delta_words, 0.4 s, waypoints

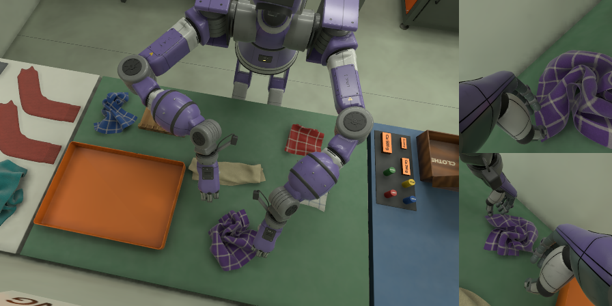R -37 843 218, 0 100 0, 2 0 -100, 27, tips 15 26 124, 21 68 125, 4 68 125, -12 69 122. L 119 932 59, 0 100 0, 37 0 93, 27, tips 15 -26 124, 21 -67 125, 4 -68 125, -13 -68 121. Base. Camera 971, 2 93 38, 100 -2 0

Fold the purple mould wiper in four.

R right 0 open 1t500500500i499500501m500500500r500500500 L left 1 down 24 near 2 cw 2 open 1t500500500i500501500r500500500 B500500500
